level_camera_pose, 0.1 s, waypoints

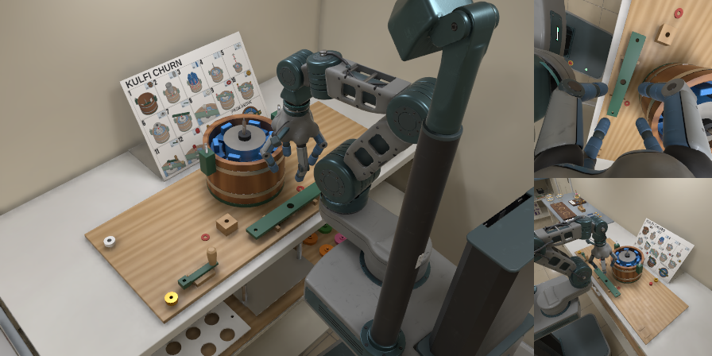R 66 853 985, -1 100 1, -28 -1 96, 74, tips 0 -46 158, 46 0 157, 0 46 158, -46 0 158. Base. Camera 1039, 0 68 74, 100 0 0
R517713496499600501472499596074t500500500i500500500m500500500r500500500 B500500500

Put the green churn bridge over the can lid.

R519718494500600500478500598074t500499500
